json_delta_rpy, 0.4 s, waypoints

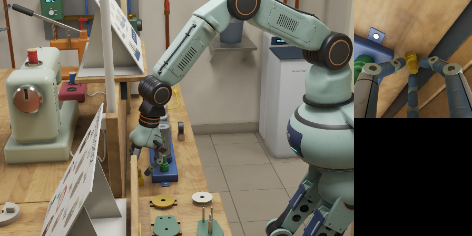R 595 200 19, 21 0 -98, 98 0 21, 29, tips 0 -23 147, 20 11 147, -19 11 147. Base. Camera 603 1614 747, -8 -93 -37, -100 9 -2

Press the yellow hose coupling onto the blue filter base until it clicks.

{"arm": {"position": {"x": -0.5, "y": 0.2, "z": -0.1}, "rotation": {"roll": 0.1, "pitch": -0.1, "yaw": -0.6}, "grip": 0.13, "thumb": {"thumb_x": 0.0, "thumb_y": 6.0, "thumb_z": 0.0}, "index": {"index_x": -5.0, "index_y": -2.0, "index_z": 0.0}, "middle": {"middle_x": 4.0, "middle_y": -2.0, "middle_z": 0.0}}, "base": {"forward": -0.2, "left": 0.4, "turn_left": 0.0}}
